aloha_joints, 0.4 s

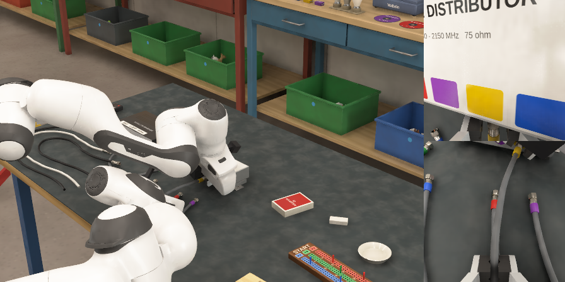R joints 162 -82 -106 98 -138 46 -103, 655 125 36, 69 40 -60, 50 -86 0, 6. L joints 34 61 -26 58 -3 66 31, 818 173 38, 13 42 -90, 19 -90 -39, 22. Camera 48 -1336 968, 42 80 -44, 88 -48 -3
[0.591, 1.063, -0.459, 1.005, -0.061, 1.150, 0.539, 0.27, 2.828, -1.427, -1.847, 1.702, -2.402, 0.807, -1.798, 0.08]

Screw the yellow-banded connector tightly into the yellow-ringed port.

[0.413, 0.830, -0.233, 1.391, 0.289, 0.707, 0.294, 0.27, 2.829, -1.428, -1.848, 1.699, -2.407, 0.805, -1.796, 0.04]
